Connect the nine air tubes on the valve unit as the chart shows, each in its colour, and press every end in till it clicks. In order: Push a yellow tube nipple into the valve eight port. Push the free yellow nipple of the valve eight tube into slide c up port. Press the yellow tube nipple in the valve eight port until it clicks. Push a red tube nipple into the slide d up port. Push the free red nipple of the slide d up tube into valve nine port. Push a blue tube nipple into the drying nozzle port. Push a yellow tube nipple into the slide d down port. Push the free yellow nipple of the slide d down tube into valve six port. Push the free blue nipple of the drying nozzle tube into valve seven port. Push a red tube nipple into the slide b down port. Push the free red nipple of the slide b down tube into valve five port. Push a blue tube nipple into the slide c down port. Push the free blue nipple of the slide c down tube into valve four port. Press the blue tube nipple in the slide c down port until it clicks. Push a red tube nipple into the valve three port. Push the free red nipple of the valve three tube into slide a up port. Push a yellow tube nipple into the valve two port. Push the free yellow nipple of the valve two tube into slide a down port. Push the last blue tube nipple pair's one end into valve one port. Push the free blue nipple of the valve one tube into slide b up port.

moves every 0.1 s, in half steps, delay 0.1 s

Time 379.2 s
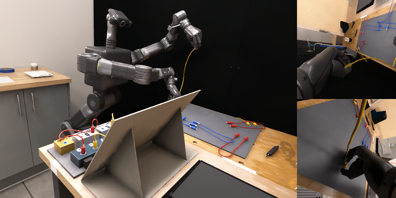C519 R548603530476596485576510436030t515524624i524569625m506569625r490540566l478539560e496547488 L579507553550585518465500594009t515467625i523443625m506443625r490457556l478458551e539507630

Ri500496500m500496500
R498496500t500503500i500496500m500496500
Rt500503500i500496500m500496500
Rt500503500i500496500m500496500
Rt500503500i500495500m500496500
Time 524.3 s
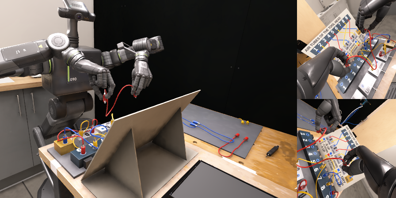C519 R467553402532593481595468498007t516535625i524557625m506558624r490543556l478542551e361538381 L490558437478597492466500594006t516465624i523444624m507443625r490457556l478458551e511509542

R529534454498488470500 L487560422486500532500
R529534456496488470500 L489570432488500530500
R528530460496488472500 L489574444488500524500
R524526466498490474500 L494574468492500514500e504556474
R520520472498492478500 L498566488e502536488
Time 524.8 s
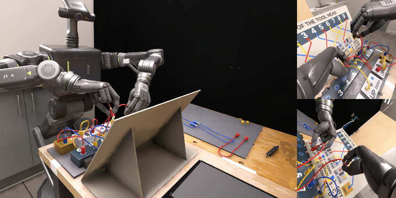C519 R476562390556581483583445509007t516535625i524557625m506558624r490543556l478542551e353548382 L486575418454587484467500594006t516465624i523444624m507443625r490457556l478458551e514526528

R516518480498492484500 L500554502e502526496
R512512484498494488500 L498544504e502522498
R508506492500498492500 L500524504e500510496
R504502498500500496500
hold
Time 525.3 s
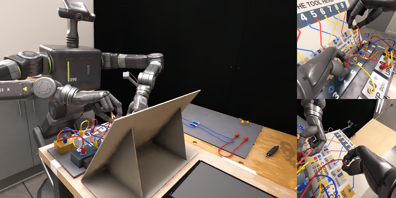C519 R479565385565574485576436513007t516535625i524557625m506558624r490543556l478542551e352552383 L486587418453587483466500594006t516465624i523444624m507443625r490457556l478458551e514533526

hold
Rt501512496m499496498
hold
hold
R500496504
R500496506
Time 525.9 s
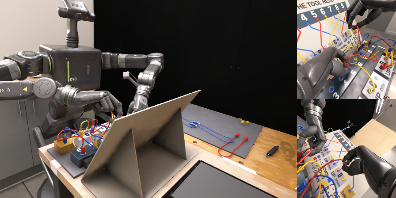C519 R479565385566574485575436513007t515535624i524557625m505558624r490543556l478542551e352552383 L486587418454587483466500594006t516465624i523444624m507443625r490457556l478458551e514533526

hold
hold
hold
L500500502490494502500
L498504504482488502500
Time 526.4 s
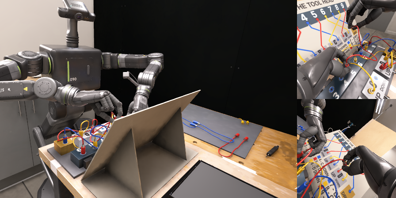C519 R480565385566574485575436513007t515535624i524557625m505558624r490543556l478542551e352552383 L486587418454587483466501594006t516465624i523444624m507443625r490457556l478458551e514533526

L496506506478486502500
L494506506478488502500
L494508504486494502500
L498510502494498502500
L500510500
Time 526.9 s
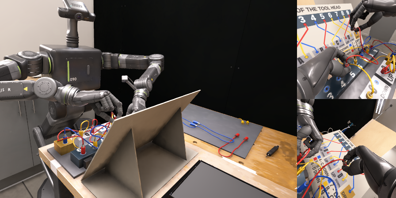C519 R480565385566574485575436513007t515535624i524557625m505558624r490543556l478542551e352552383 L485589418454582466458514590006t516465624i523444624m507443625r490457556l478458551e516535531

L500510502
hold
hold
hold
L498506504t499483494i499505499m498514493
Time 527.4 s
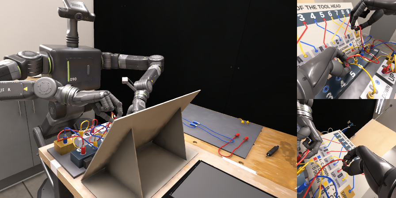C519 R480565385566574485575436513007t515535624i524557625m505558624r490543556l478542551e352552383 L485590417454582465458514589006t516465623i523444624m507443625r490457556l478458551e516537531

L496510506t500479492i499507498m498515492
L498512504506500502500t500479492
L500512500510500506500e496484484
L504514502504500512500t499481493m501516492e498492492
L506516508494500516500e502512506
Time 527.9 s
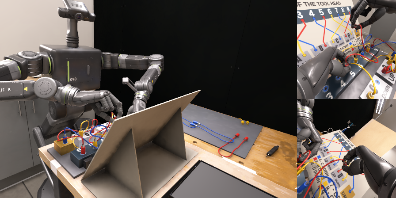C519 R480565385566574485575436513007t515535624i524557625m505558624r490543556l478542551e352552383 L485591417452582468458511590003t517462623i524446624m504443625r490457556l478458551e515536529

Rt500512496i498492497m501497499 L502518512486498508500e506530522
L496518514482498496500t496481492m499514493
L488516514488500484500
L486516508498500478500
L486514500510498478500t495483493i498506497m498516493
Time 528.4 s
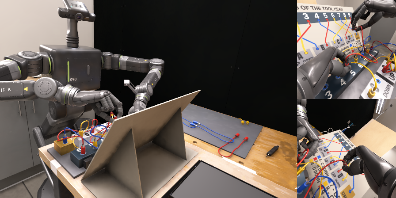C519 R480565386566574485575436513007t514536624i524557625m506559625r490543556l478542551e352552383 L485592419454578458458522588003t518461623i524445624m507441625r490457556l478458551e517542534

L488514496518498484500
Rt503511496m499495498 L492514492524500496500m499517492
L498514492526500508500
L504510496518500518500t495485494
L508510502508498522500
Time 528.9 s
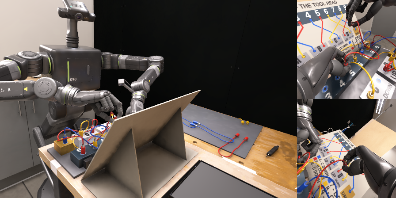C519 R480565385566574485575436513007t514536624i524557625m506558625r490543556l478542551e352552383 L485593417458586470458511590000t518460623i523447623m501444624r490457556l478458551e515538528

L508510508494498518500t494485493e504512514
L506512512486500510500
L500512512488500498500t493484493
L496512510496500490500
hold
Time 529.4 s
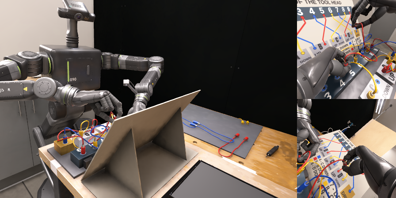C519 R479565385566574485575436513007t515536624i524557625m506558625r490543556l478542551e352553383 L485593417452580465458514589000t517460622i523447623m501444624r490457556l478458551e516539530

Lt492485493m504516492
L500512506502498500500
Lt491485493
L500512506
hold
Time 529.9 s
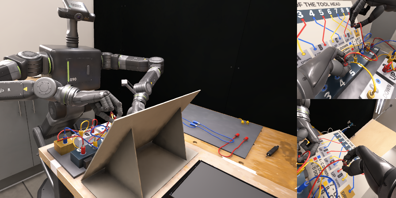C519 R479565385566574485575436513007t515536624i524557625m506558625r490543556l478542551e352552383 L485593417454581464458515589000t517460622i523447623m501444624r490457556l478458551e516540531

hold
L500508506t495492497i500502499m504511495
L500504506t501500500i500499500m500501500
L500502506t500501500m499500500
L500500504t499501500i500498500m499499500
L500496504t499502500i500498500m499499499
R500496506500500502500 L500490504t499504500i500497500m500498499r500500501
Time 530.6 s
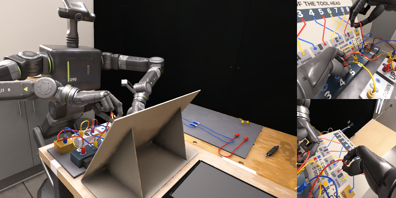C519 R480565385566574485575436513007t515536624i524557625m506558625r490543556l478542551e352553383 L485593418454582465457514589003t518462623i523446623m500442624r490457556l478458551e516540531

R498498524508500508500 L504472506t498510501i500490501m501492500r500501502l500500503e500472506
R499498546516500514500 L510448510t498509501i500488502m504492501r500502506l501502505
R497500562522502520500 L514422516498500498500t498507501i500490502r500501504l500501503
R497500572524502522500 L518410524498502494500i500496501m504498501r500503504l501502504
R499500576526502524500e532488496 L528416542494502484500r500502503
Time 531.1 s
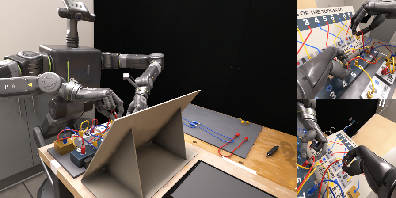C519 R479566393559580492581441507007t515536624i524557625m506558625r490543556l478542551e355552383 L487584419455582465457515589024t516472624i523433625m503433625r490459561l478460555e516532533

R499500574526502524500 L539436558490502472500i500501500m502500500r500501503l501501503
R499502576526500526500 L545458567488502466500m501500500l500500502
R497504576526500526500 L543472568488502466500r500500502e501490578
R497502574526502524500 L541482566488502466500r500499502l500500501
R497502572528502524500 L541488564488504466500
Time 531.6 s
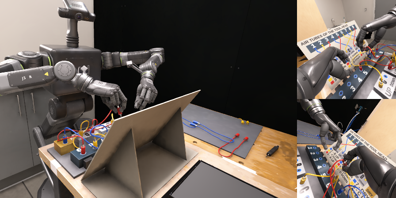C519 R478567412540591512591460494007t515536624i524557625m506558625r490543556l478542551e363549382 L497569432474587458464531588026t515473624i523433625m506433625r490461565l479461559e516525551

R497504572528502524500 L541492564488504466500
R497506574528502524500 L541494566488502466500
R497510572526502524500 L539496564488502466500
R497516572526500524500 L539496564488502464500
R497528570526500524500e540506508 L539496562488502466500
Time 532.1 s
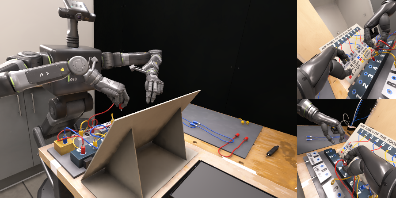C519 R477569432522591534597482485007t515536624i524557625m506558625r490543556l478542551e375549382 L509567448499586448478550584026t515473624i523433625m506433625r490460566l479461560e514531571

R495542564524500522500 L539496562488502466500
R496554542516502514500 L535498556490502470500
R496562518 L529498546492502474500
R496556504502500502500 L520496534492502480500
R496544500 L514496526494502484500
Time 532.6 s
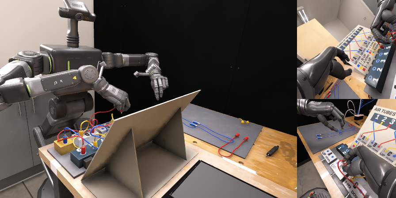C519 R476580445509587549598500482007t515536624i524557625m505558625r490543556l478542551e381554384 L520567462521577440495562578026t515473624i523433625m506433625r490460566l479461560e508537588

R498524498 L508498514
hold
R498500498t503511497i498491497 L498498500
hold
hold
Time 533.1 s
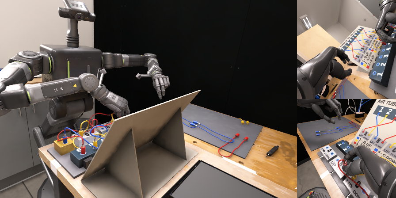C519 R476587445508587549598500483007t515536624i524557625m505558625r490543556l478542551e380557385 L522566466525574438500564576026t515473624i523433625m506433625r490460566l479461560e505539592

hold
hold
R496498498 L496498498
R496498496
hold
hold
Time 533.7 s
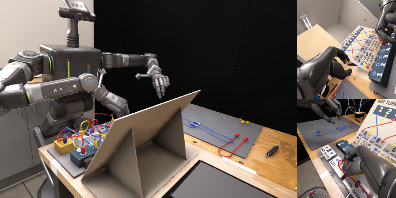C519 R476587445509587549598500483007t515535624i524556625m505558624r490543556l478542551e380557385 L522566466525574438500564577026t515473624i523433625m506433625r490460566l479461560e506539592

hold
R498502498508498502500
R498508498516496502500
R498510496520496504500
R498510496520496504500
R498510496
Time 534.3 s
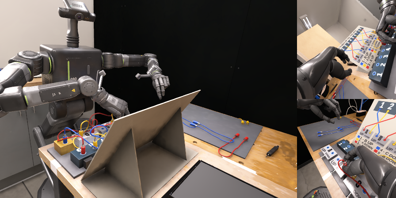C519 R476588444506582556599503485007t515535624i524556625m505558624r490543556l478542551e379560385 L522566466525574438500564577026t515473624i523433625m506433625r490460566l479461560e506539592

R498510500
R496510502
R496510502
R496508500t502510497i498493497m501497499
Rt502512496i498492497m501497498
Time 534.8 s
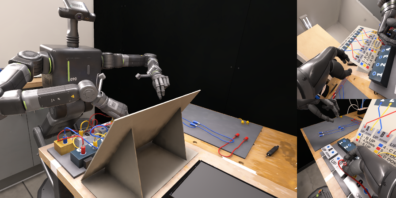C519 R476591444505579561599505486007t515535624i524556625m505558624r490543556l478542551e378562385 L522566466525574438500564576026t515473624i523433625m506433625r490460566l479461560e506539592

Rt501515495i498494498m500495498
hold
R498502500
hold
Rt502517494i498491497m500493497
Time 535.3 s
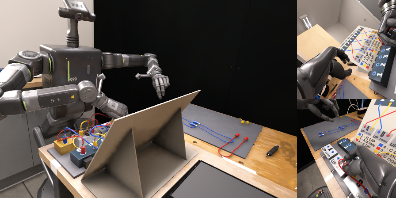C519 R476591444505579561599505486007t515536624i524557625m506558625r490543556l478542551e377562385 L522566466525574438500564576026t515473624i523433625m506433625r490460566l479461560e506539592

R496506500t503524490i498488495m499490495
R496510500500498502500i498487495
R498512500502498508500t503524490m499489495
R502514500500500512500m500489495
R502514504492500510500
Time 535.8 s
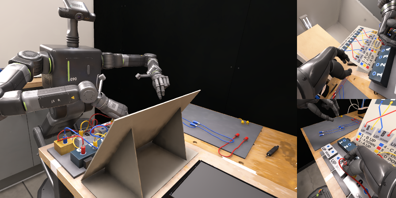C519 R476592444503579561599506487005t516538624i525557625m505559625r490543556l478542551e378562386 L522566466525574438500564576026t515473624i523433625m506433625r490460566l479461560e506539592

R498514508482500504500e518484500
R492516508484500492500
R488516506492500484500
R484518500506500482500
R486520494516498486500
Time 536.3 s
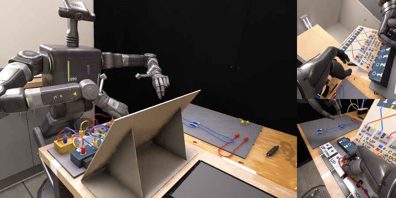C519 R476592445506584554599502486005t517538624i525558626m506558625r490543556l478542551e379560385 L522566466525574438500564576026t515473624i523433625m506433625r490460566l479461560e506539592

R492520490522498496500
R498516490522500506500
R504512494516500518500
R508510496506500524500
R508510500494498524500
